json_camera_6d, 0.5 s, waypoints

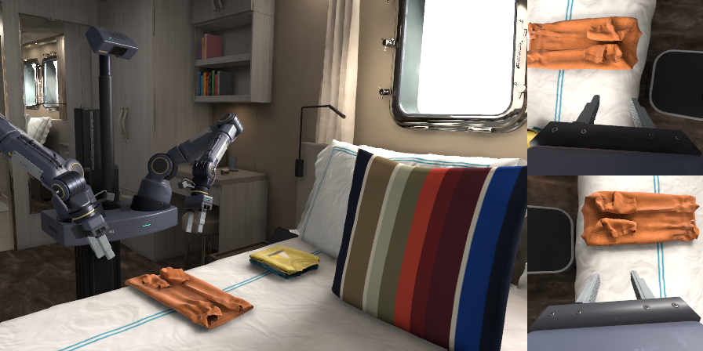R -466 230 1150, 34 90 26, 73 -8 -68, 55. L -253 194 1425, -12 96 -24, -73 8 68, 55. Base. Camera 548, 3 -99 -15
{"right": {"position": [-0.466, 0.230, 1.150], "rotation": [0.592, -0.424, 0.685, 0.729, -0.080, -0.679], "gripper": 0.055}, "left": {"position": [-0.253, 0.194, 1.425], "rotation": [-0.674, -0.259, -0.692, -0.729, 0.080, 0.680], "gripper": 0.055}, "base": [0.000, 0.000, 0.000]}

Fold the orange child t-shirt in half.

{"right": {"position": [-0.322, 0.250, 1.060], "rotation": [0.825, -0.535, 0.181, 0.306, 0.155, -0.939], "gripper": 0.052}, "left": {"position": [-0.131, 0.223, 1.277], "rotation": [-0.159, -0.404, -0.901, -0.977, -0.068, 0.203], "gripper": 0.050}, "base": [0.000, 0.000, 0.000]}
